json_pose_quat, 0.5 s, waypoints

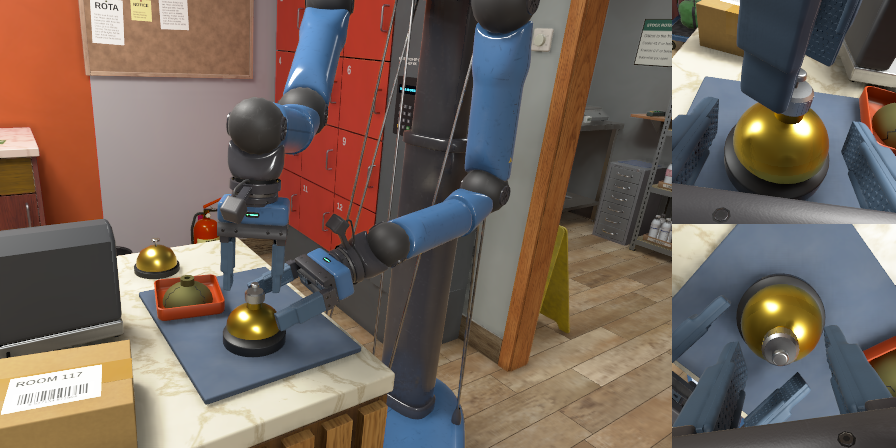R 584 142 110, 4 2 -100, 70 -71 1, 59. L 557 150 67, 92 -27 -28, -28 -96 0, 94. Base. Camera 1002 669 442, -70 -63 -33, -68 73 6
{"right": {"position": [0.584, 0.142, 0.110], "rotation": [0.002, -0.925, -0.380, -0.022], "gripper": 0.059}, "left": {"position": [0.557, 0.150, 0.067], "rotation": [0.084, 0.793, -0.113, 0.593], "gripper": 0.094}, "base": [0.000, 0.000, 0.000]}

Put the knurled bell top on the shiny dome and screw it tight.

{"right": {"position": [0.607, 0.116, 0.160], "rotation": [0.024, -0.912, -0.372, -0.170], "gripper": 0.094}, "left": {"position": [0.511, 0.162, 0.107], "rotation": [0.081, 0.852, -0.136, 0.499]}, "base": [0.000, -0.001, 0.000]}
